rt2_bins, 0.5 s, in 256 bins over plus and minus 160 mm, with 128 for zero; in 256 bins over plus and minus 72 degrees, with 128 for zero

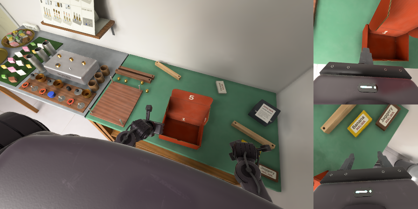R 388 -299 114, 24 -32 -92, -82 -58 -1, 72. L 393 122 131, 54 -17 -83, 3 -98 22, 0. Base. Camera 115 23 841, 47 18 -86, 36 -93 0

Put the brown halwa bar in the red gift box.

0 131 22 126 121 125 79 89 128 128 128 128 128 128 255 128 128 128
